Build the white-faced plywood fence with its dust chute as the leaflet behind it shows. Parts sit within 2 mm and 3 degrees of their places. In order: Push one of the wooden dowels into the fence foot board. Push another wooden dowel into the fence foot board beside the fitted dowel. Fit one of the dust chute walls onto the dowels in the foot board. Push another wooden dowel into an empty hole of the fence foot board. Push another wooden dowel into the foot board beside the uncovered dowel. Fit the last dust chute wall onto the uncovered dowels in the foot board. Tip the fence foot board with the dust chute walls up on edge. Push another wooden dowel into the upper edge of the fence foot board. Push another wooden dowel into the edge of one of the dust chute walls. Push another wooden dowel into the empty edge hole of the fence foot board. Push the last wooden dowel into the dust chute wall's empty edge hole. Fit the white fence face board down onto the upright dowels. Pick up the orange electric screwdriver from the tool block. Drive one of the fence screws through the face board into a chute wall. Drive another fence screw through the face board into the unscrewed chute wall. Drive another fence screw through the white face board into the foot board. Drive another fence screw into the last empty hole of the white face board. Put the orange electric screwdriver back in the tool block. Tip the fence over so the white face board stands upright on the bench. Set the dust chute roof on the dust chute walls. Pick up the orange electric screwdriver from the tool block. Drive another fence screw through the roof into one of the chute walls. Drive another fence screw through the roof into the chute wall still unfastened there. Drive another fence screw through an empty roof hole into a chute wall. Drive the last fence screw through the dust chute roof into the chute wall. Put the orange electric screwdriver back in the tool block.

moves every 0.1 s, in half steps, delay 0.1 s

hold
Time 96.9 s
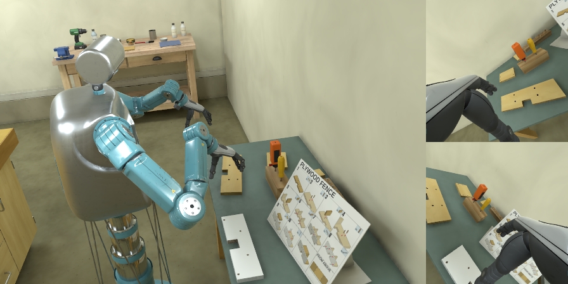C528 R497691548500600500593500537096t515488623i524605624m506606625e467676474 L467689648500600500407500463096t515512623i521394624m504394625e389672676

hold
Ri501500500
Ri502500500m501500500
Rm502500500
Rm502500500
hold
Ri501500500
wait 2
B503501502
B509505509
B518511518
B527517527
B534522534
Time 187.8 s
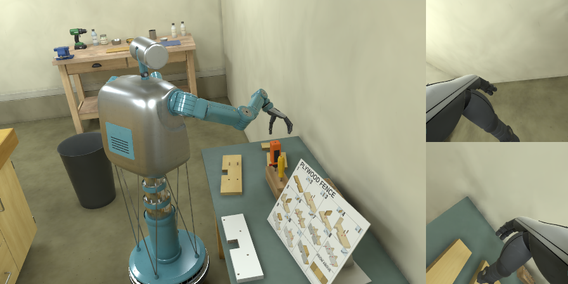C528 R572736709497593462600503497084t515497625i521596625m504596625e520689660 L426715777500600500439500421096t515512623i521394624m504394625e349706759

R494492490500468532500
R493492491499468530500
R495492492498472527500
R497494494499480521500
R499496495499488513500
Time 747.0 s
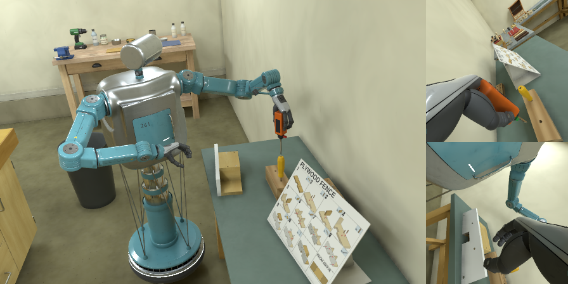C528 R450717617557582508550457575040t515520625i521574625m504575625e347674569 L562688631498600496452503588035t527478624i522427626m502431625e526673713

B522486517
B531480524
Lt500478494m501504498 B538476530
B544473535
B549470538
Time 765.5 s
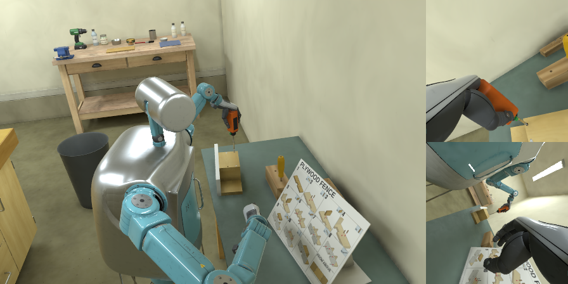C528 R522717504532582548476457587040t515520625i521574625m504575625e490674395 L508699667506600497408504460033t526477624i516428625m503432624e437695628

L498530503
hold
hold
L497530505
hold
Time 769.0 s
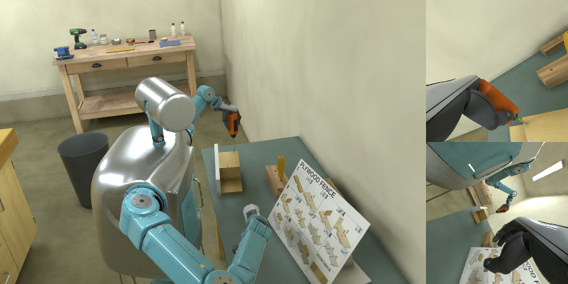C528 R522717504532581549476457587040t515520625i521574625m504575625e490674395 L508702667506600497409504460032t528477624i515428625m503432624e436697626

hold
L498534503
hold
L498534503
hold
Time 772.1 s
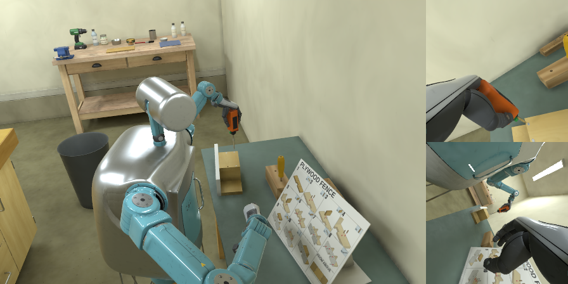C528 R522717505532582548476457587040t515520625i521574625m504575625e490674395 L508698668504600497408503461035t524479624i520428625m504430625e438694629

Lt502477494
Lt502477494
hold
hold
L501502498489490491500t502477494
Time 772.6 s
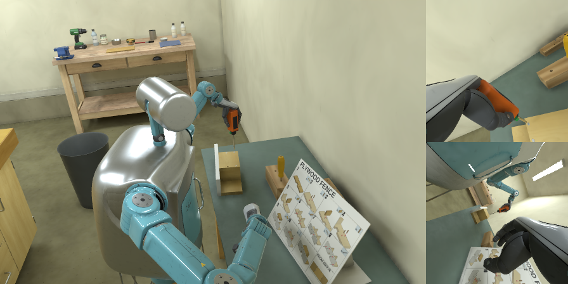C528 R522717505532582548476457587040t515520625i521574625m504575625e490674395 L508698668504600497408503461035t526479624i519428625m504430624e438694629

L501504494478482482500
L510506478473478479500
L522508459473478482500
L529508431475482488500
L532506410479486492500
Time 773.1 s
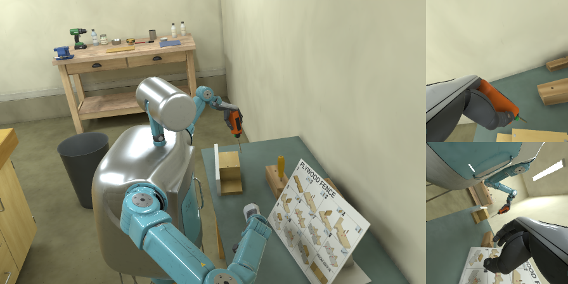C528 R522717505532582548476457587040t515520625i521574625m504575625e490674395 L512700661520596480416506445035t527478624i519428625m504430624e438700625

L531504400483490497500
L529502396487492499500
L527500395490494501500
L527496395492494502500
L530494394492496505500
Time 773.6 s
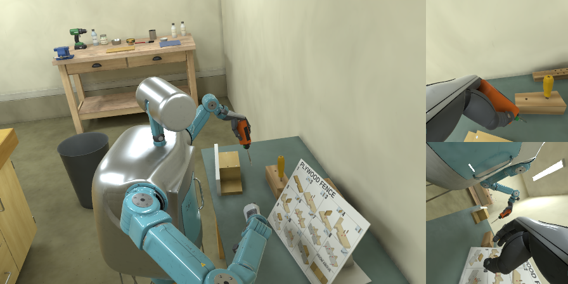C528 R522717505532582548476457587040t515520625i521574625m504575625e490674395 L520701634524592470421500438035t527478624i519428625m504430624e439707619

L535492397496498507500e515476530
L543492400498498508500e524454549
L549492401498498508500e552446554
L561490408502498508500e585436557
L571490419505498508500e603414558
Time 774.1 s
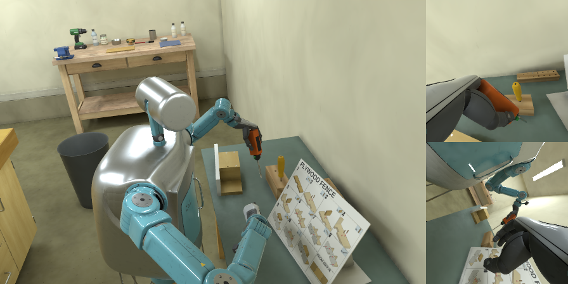C528 R522717505532582548476458587040t515520625i521574625m504575625e490674395 L530699606518593469423493436035t527478624i519428625m504430624e447700627

L568492440505496508500e594408549
L560494461504496505500e579408532
L557494471504498505500e566404525
L553496478504498505500e562416513
L549496487505498503500e554456499
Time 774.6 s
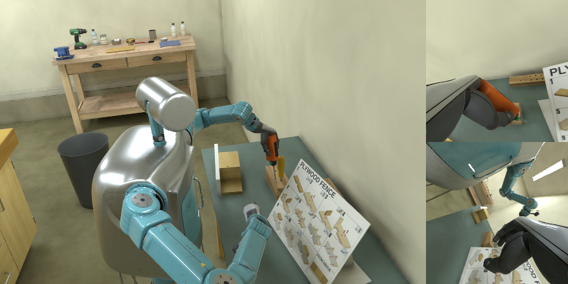C528 R522717505532582548476458587040t515520625i521574625m504575625e490674395 L546699593512596474425492434035t527478624i519427625m504430624e470676638

L546498492503498502500e552508482
L546498492503498502500e554542471
L546498490503498502500e556548463
L555498489505498503500e563534460
L581502489508496502500e577526448
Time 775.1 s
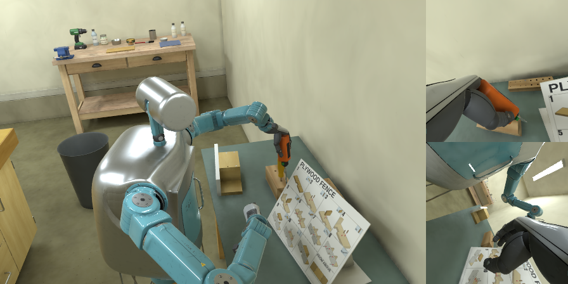C528 R522717505532582548476458587040t515520625i521574625m504575625e490674395 L558699591510597478427492432035t527478624i519427625m504430624e485677633

L603504491511496504500e587522435
L611504493511496504500e587512431
L610506495512496503500e578500430
L609508499512496503500e571492430
L610510502512496500500e565484429
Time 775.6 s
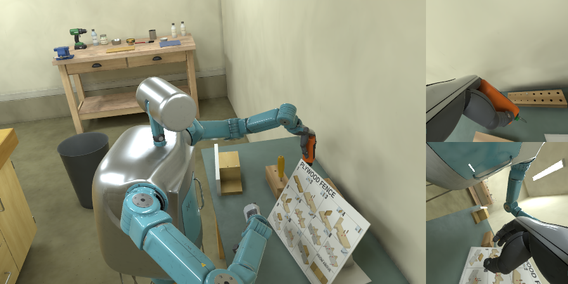C528 R522717505532582548476458587040t515520625i521574625m504575625e490674395 L585701589505599489430496429035t527478624i519428625m504430624e507681616

L610514502512494500500e562476425
L603516502510494499500e557476420
L590518502510496499500e548478419
L564524501508498498500e533482436
L534528501
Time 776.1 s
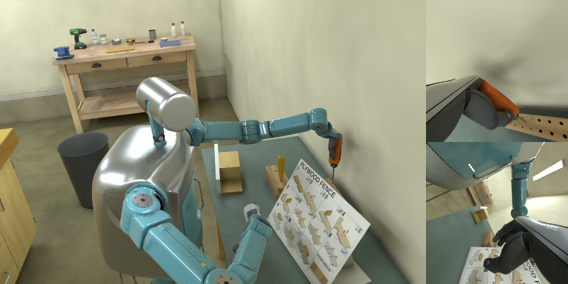C528 R522717505532582548476457587040t515520625i521574625m504575625e490674395 L611705590504600498432501426035t527478624i519427625m504430624e523675595

L510528503
L501522503
L501514503
hold
hold
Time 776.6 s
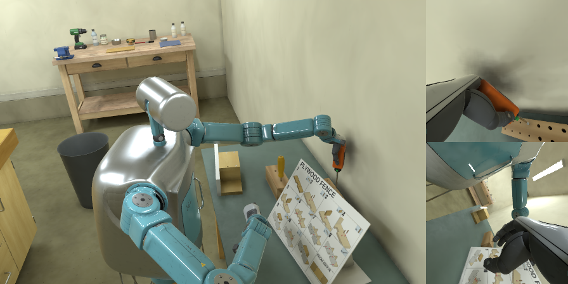C528 R522717505532582548476457587040t515520625i521574625m504575625e490674395 L614711590505600500433503426035t527478624i519428625m504430624e525676590

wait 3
L498498499
L498500499
L498502499
L498500499
hold
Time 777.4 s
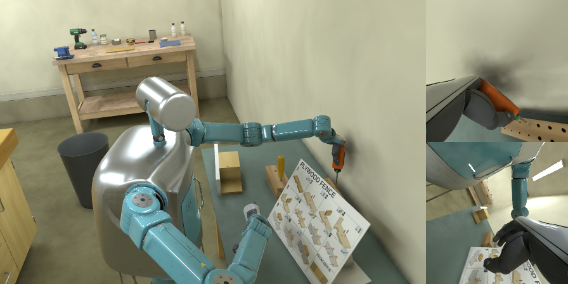C528 R522717505532582548476457587040t515520625i521574625m504575625e490674395 L614712590505600499433503426035t527478624i519428625m504430624e524676591

hold
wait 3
L499502502
L499506502
hold
L498502499
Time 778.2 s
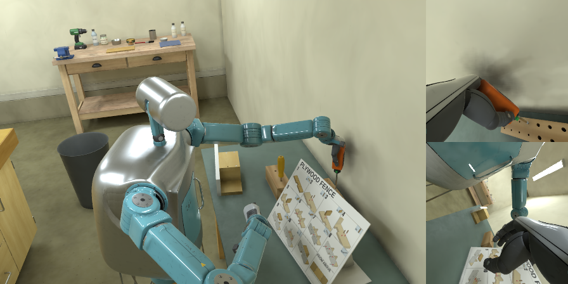C528 R522717505532582548476457587040t515520625i521574625m504575625e490674395 L614713590505600499433503426035t527478624i519428625m504430624e524677591

L498502499
L500504500
L500506500
L500506500
L500506500
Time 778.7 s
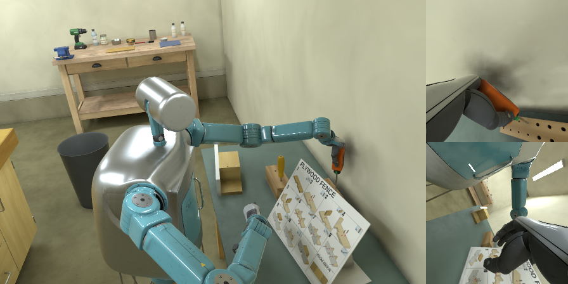C528 R522717505532582548476457587040t515520625i521574625m504575625e490674395 L614714590505600499433503426035t527478624i519428625m504430624e524677591

hold
hold
hold
L498502499
L498500499
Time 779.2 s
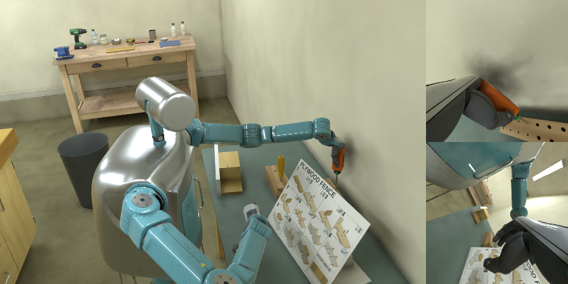C528 R522717505532582548476457587040t515520625i521574625m504575625e490674395 L614714590505600499433503426035t527478624i519428625m504431624e524678591

L499500502
hold
hold
hold
L501488498
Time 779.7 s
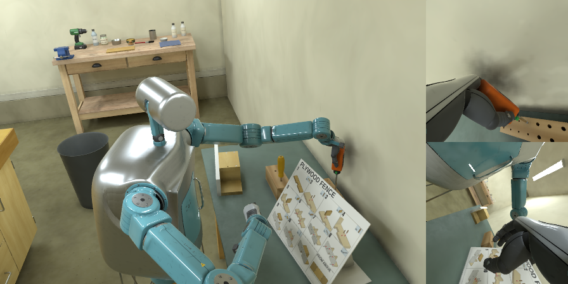C528 R522717505532582548476457587040t515520625i521574625m504575625e490674395 L613714590505600499433503426035t527478624i519428625m504431624e524678591

L501476498
L500460500
L499452502
L500444500
L498440499500502500500
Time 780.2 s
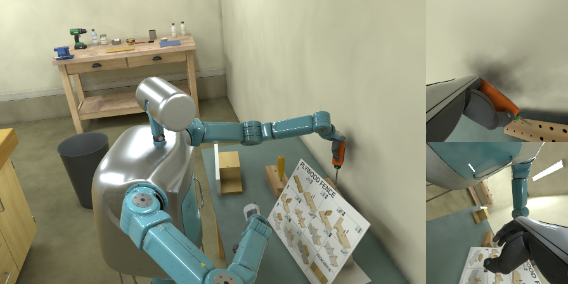C528 R522717505532582548476457587040t515520625i521574625m504575625e490674395 L614706590505600499433503426035t527478624i519428625m504431624e525675591

L483436502500514500500
L465434505500528500500
L453436509500540500500
L448438509500546500500e466494570
L447438508500546500500e463488567
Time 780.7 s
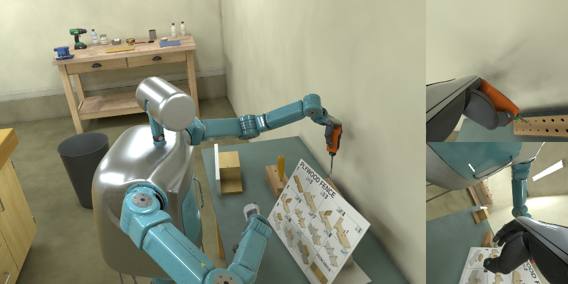C528 R522717505531582548476457587040t515520625i521574625m504575625e490674395 L606690591505600498418503443035t527478624i519428625m504431624e522672600

L448440506500546500500
L452444507499542502500
L459454506499536502500
L476470505499522502500
hold
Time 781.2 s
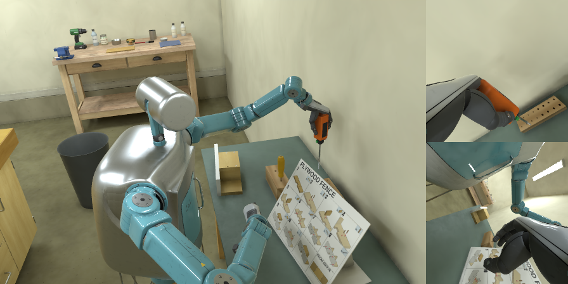C528 R522717505532582548476457587040t515520625i521574625m504575625e490674395 L594676593504600497403503476035t527478624i519428625m504431624e513669614

L500496500500502500500
hold
hold
B499502498
B495508494
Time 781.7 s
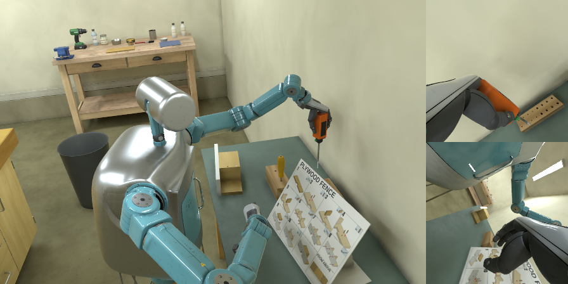C528 R522717505532582548476457587040t515520625i521574625m504575625e490674395 L594675593504600497402503478035t527478624i519428625m504431624e513669614

B489517487
B484527481
B480535475
B476541470
B473547465
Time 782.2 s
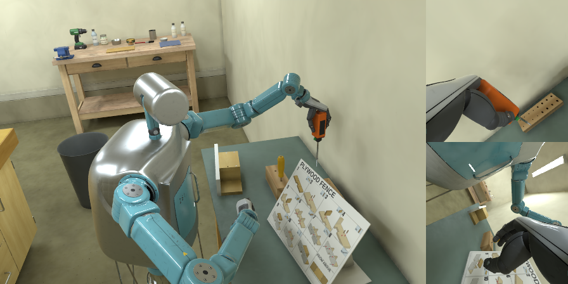C528 R516717513535582546483457589040t515520625i521574625m504575625e478674404 L594675596504600497401503485035t527478624i519428625m504431624e514669622

L497498501 B470551461
B469555459
B468557458
B468557458
B468555459
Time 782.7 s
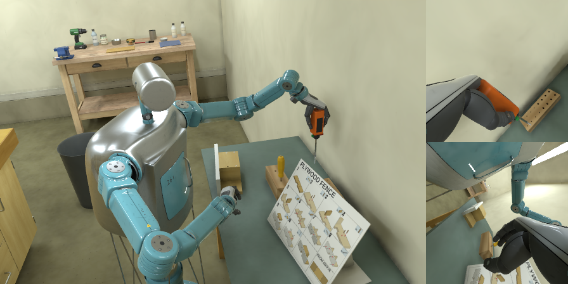C528 R504717533542582540497457590040t515520625i521574625m504575625e451674430 L593676603503600496400503500035t527478624i519428625m504431624e519669640

B469553460
B472549463
B475544467
B478537472
B482530478
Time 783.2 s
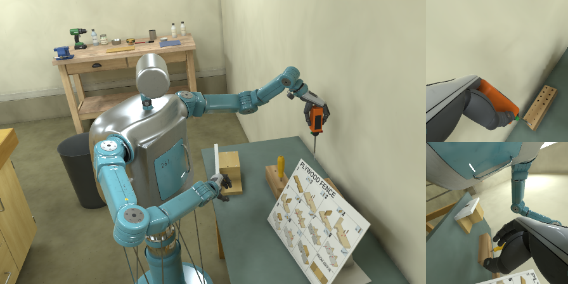C528 R496717552547582534510458590040t515520625i521574625m504575625e427674459 L594676609502600496401503514035t527478624i519428625m504431624e526669657

B487521484
B493513490
B497505496
B495503496
B487508491
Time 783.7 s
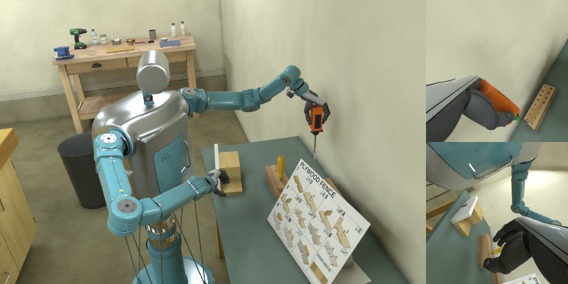C528 R494717559548582531514457589040t515520625i521574625m504575625e420674471 L595676611502600495402503519035t527478624i519428625m504431624e529669663

B478515483
B470521477
B464526472
B458530467
B453534463
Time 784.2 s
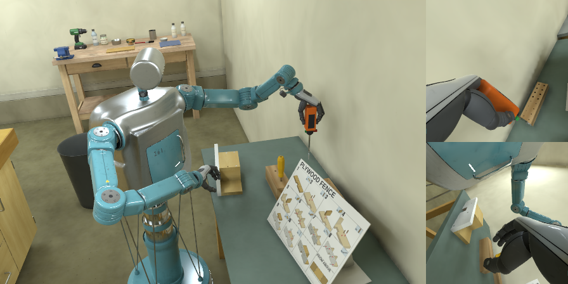C528 R483717569551582528521457588040t515520625i521574625m504575625e405674485 L588676613502600496404503527035t527478624i519428625m504431624e527669669

B450536460
B448538458
B447539458
B447538458
B449537459
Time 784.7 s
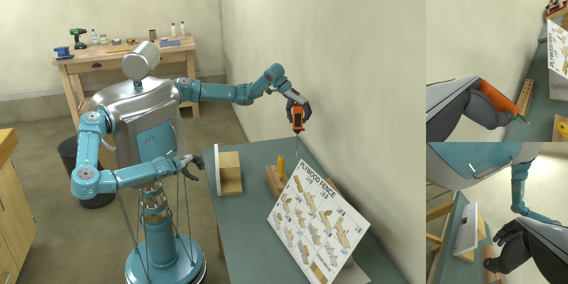C528 R465717592555582519535457584040t515520625i521574625m504575625e376674521 L576676618501600495409503542035t527478624i519428625m504431624e525669683

B452535461
B456532465
B461527470
B468523475
B475518480
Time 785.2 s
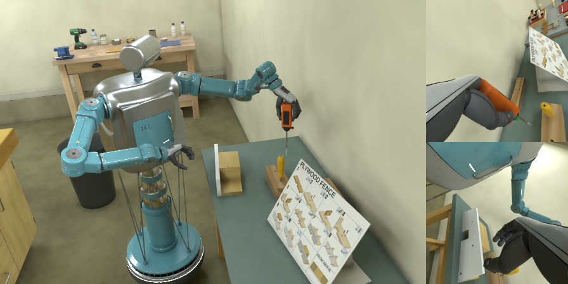C528 R453717614557582511546458578040t515520625i521574625m504575625e354674557 L566676625500600495416503554035t527478624i519428625m504431624e525669696

B483512486
B491506493
B495501497
B491501494
B482503488
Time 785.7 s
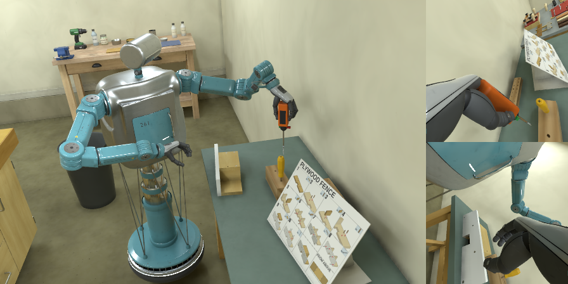C528 R450717620557582509549457576040t515520625i521574625m504575625e347674570 L564676626500600495418503557035t527478624i519428625m504431624e525669701

B471506481
B461508475
B453510470
B447511465
B442512462
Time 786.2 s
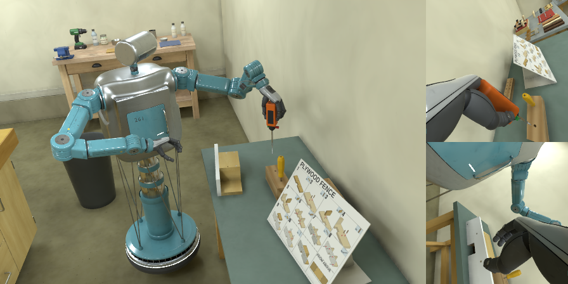C528 R436717634558582504555457571040t515520625i521574625m504575625e331674590 L550676630500600495424503564035t527478624i519428625m504431624e519669706

B438513460
B436514458
B435514458
B437514459
B440513460
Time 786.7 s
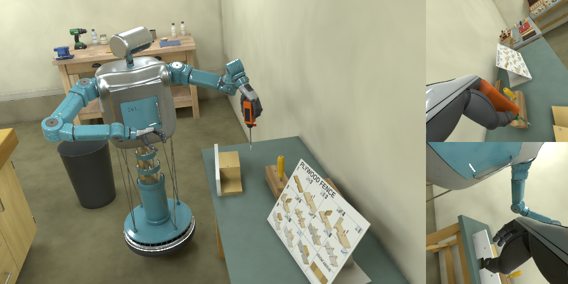C528 R414717662558582495566457562040t515520625i521574625m504575625e305674634 L526676640499600495435503576035t527478624i519428625m504431624e508669720

B444512462
B449510466
B456509471
B464507477
B472505482
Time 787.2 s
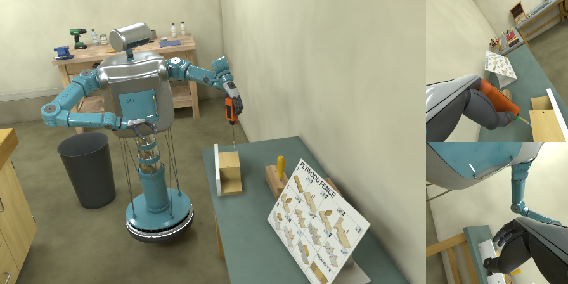C528 R400717687556582487574457552040t515520625i521574625m504575625e287674676 L508675651498600495445503584035t527478624i519428625m504431624e500669732

B482503488
B492502495
B498504497
B499510494
B497518489
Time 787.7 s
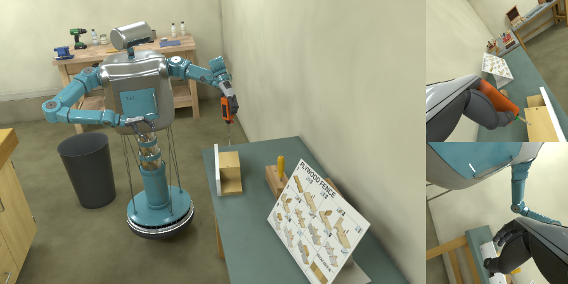C528 R398717693556582485576457550040t515520625i521574625m504575625e284674689 L504676652498600495448503586035t527478624i519428625m504431624e499669736

B495526483
B493534478
B492541473
B491548469
B490553465
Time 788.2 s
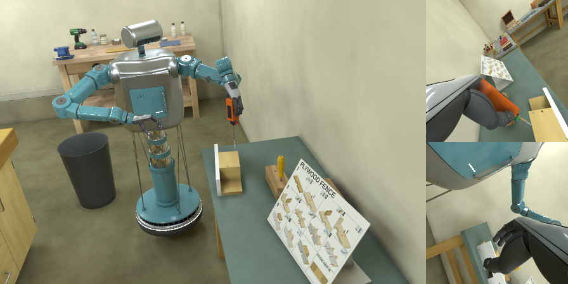C528 R408717697555582481579457544040t515520625i521574625m504575625e292674701 L511676648498600496456503590035t527478624i519428625m504431624e511669733

B489558462
B489562460
B489565459
B489566457
B488567456
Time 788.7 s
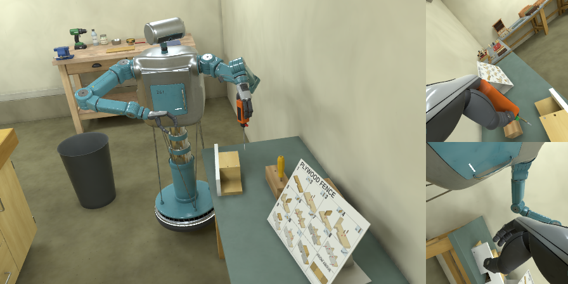C528 R428717704551582473585457531040t515520625i521574625m504575625e314674724 L523676640497600496470503595035t527478624i519428625m504431624e534669724

B488567456
B489566457
B490563459
B490560461
B490556464
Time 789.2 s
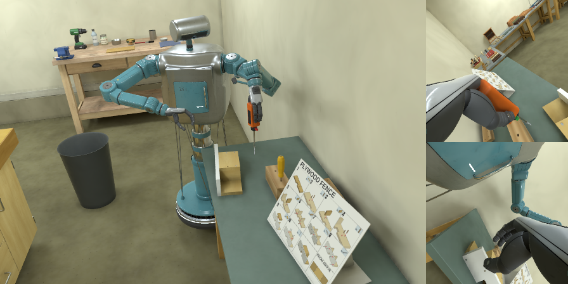C528 R451717707545582465589457516040t515520625i521574625m504575625e341674747 L533676628496600497486503599035t527478624i519428625m504431624e559669709

B490551467
B491545470
B493539474
B494532479
B495524485
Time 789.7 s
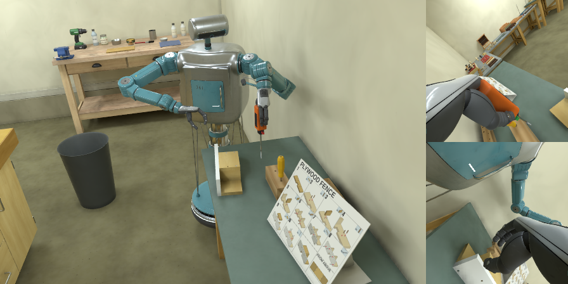C528 R467717707541582459590458506040t515520625i521574625m504575625e364674760 L539676620496600497498503600035t527478624i519428625m504431624e575669696

B497516490
B499508495
hold
hold
hold
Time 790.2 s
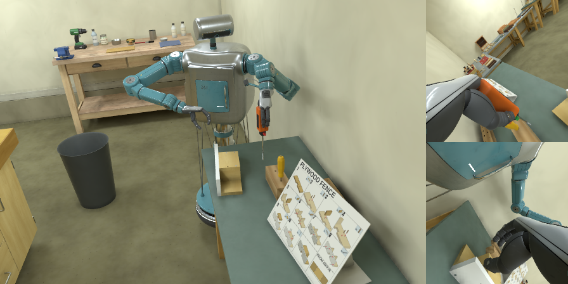C528 R470717707540582458590457503040t515520625i521574625m504575625e371674763 L540676617496600497500503600035t527478624i519428625m504431624e579669691

hold
hold
hold
L495498503500502500500
L478502510500518500500
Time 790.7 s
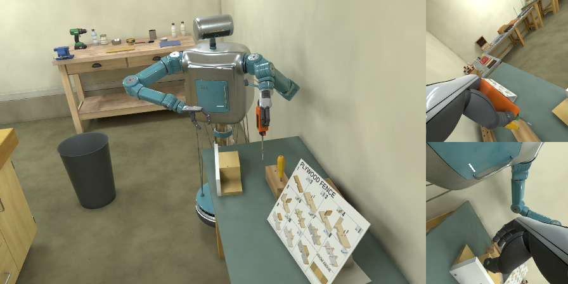C528 R470717707540582458590457503040t515520625i521574625m504575625e371674763 L540676617496600497500503600035t527478624i519428625m504431624e579669691

L455506515500534500500
L441508521500544500500
L436508524500548500500
L436510524500548500500
L436510524500550500500
